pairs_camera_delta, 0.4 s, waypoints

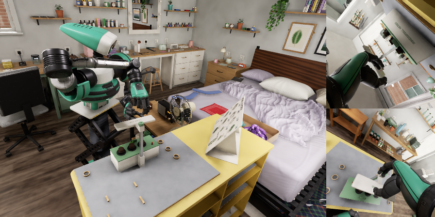R -102 5 939, -5 88 47, 43 45 -79, 45, tips 15 17 124, 24 77 126, 6 77 125, -10 40 66, -21 39 59. L -140 56 1102, 86 29 -42, 51 -39 77, 30, tips 15 -24 124, 23 -70 125, 6 -70 126, -10 -40 66, -21 -39 60. Base. Camera 1583, 6 -88 -48

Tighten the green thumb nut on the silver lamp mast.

R: position x=-2 y=+22 z=-50 rotation rx=-0.7 ry=+12.9 rz=+7.5 grip=-10 thumb thumb_x=+1 thumb_y=+11 thumb_z=-2 index index_x=+0 index_y=-7 index_z=-1 middle middle_x=+0 middle_y=-7 middle_z=-1 ring ring_x=+0 ring_y=+1 ring_z=-2 little little_x=+0 little_y=+0 little_z=+0 | L: position x=+0 y=+0 z=+0 rotation rx=-0.2 ry=-0.3 rz=-0.8 grip=-1 thumb thumb_x=+0 thumb_y=+0 thumb_z=+0 index index_x=+0 index_y=+0 index_z=+0 middle middle_x=+0 middle_y=+0 middle_z=+0 ring ring_x=+0 ring_y=+0 ring_z=-1 little little_x=+0 little_y=+0 little_z=-1 | base forward=+0 left=+0 turn_left=+0.0
